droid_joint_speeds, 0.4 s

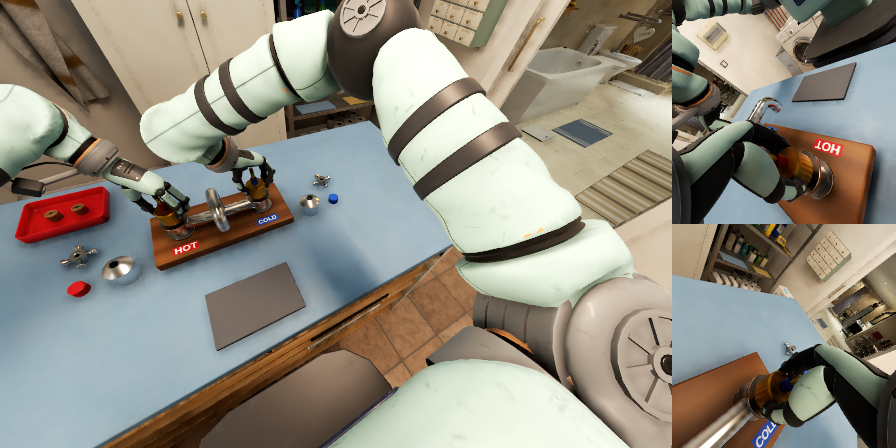R joints 123 27 -116 79 134 -106 173, 558 -94 93, -1 0 -100, 30 -95 0, 34, tips 13 16 104, 20 64 105, 4 62 105. L joints 88 40 -65 62 153 -102 -49, 559 85 92, 0 -1 -100, 47 88 -1, 35, tips 13 -15 104, 20 -63 105, 5 -62 105. Torso joints 212. Base. Camera 149 -40 466, 49 -36 -79, -49 -87 8

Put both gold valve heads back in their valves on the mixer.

[0.07, -0.06, -0.11, -0.04, 0.09, 0.06, 0.00, 0.75, 0.000, -0.002, 0.002, 0.000, 0.000, 0.000, 0.000, 0.000, 0.000, 0.00, -0.02, 0.01, -0.03, 0.03, -0.07, -0.04, 0.75, 0.000, 0.000, 0.000, 0.000, 0.000, 0.000, 0.000, 0.000, 0.000, -0.001, 0.000, 0.000, 0.000]
